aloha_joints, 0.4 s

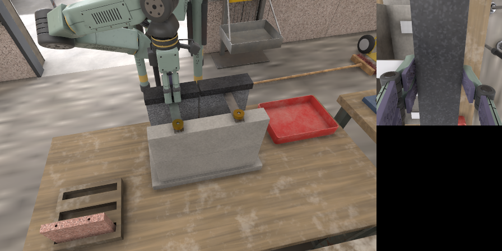R joints 55 113 -54 122 -50 104 -26, 524 84 283, 0 0 -100, -96 -26 0, 52. Torso joints 598. Base. Camera 1032 190 711, -66 -8 -75, -8 100 -4
[0.964, 1.979, -0.949, 2.124, -0.878, 1.821, -0.456, 0.43, 0.598, 0.000, 0.000, 0.000]

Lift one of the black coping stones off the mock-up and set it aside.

[0.965, 1.989, -0.933, 2.106, -0.864, 1.836, -0.460, 0.35, 0.598, 0.000, 0.000, 0.000]
